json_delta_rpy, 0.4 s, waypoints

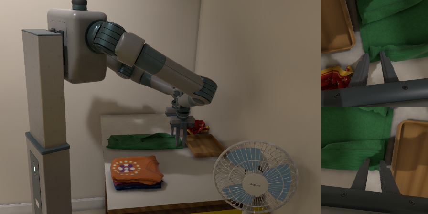R 566 -157 802, 6 7 -100, 87 -49 2, 25. L 636 -34 802, -2 -3 -100, -88 48 0, 27. Base. Camera -527 -1308 1539, 60 74 -32, 79 -62 5

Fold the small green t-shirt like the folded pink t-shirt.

{"right": {"position": {"x": 0.1, "y": 0.6, "z": -8.0}, "rotation": {"roll": 0.0, "pitch": -0.1, "yaw": 0.0}}, "left": {"position": {"x": -0.2, "y": -0.1, "z": -8.4}, "rotation": {"roll": 0.0, "pitch": -0.1, "yaw": 0.0}}, "base": {"forward": 0.1, "left": 0.0, "turn_left": 0.0}}
